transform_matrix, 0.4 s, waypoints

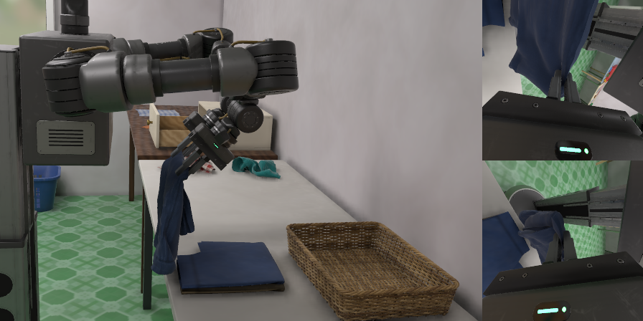R 303 -70 300, -70 0 -71, -71 1 70, 6. L 305 104 300, -71 1 -71, -71 1 71, 8. Base. Camera 166 -1361 666, 21 95 -24, 98 -20 6
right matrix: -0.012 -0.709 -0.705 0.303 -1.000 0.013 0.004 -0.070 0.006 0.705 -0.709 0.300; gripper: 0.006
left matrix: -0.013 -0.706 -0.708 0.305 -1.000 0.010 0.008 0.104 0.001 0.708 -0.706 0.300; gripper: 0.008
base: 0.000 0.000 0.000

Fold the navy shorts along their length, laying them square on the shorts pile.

right matrix: -0.011 -0.707 -0.708 0.292 -1.000 0.012 0.004 -0.070 0.006 0.708 -0.707 0.287; gripper: 0.004
left matrix: -0.012 -0.704 -0.710 0.293 -1.000 0.008 0.009 0.103 0.000 0.710 -0.704 0.286; gripper: 0.005
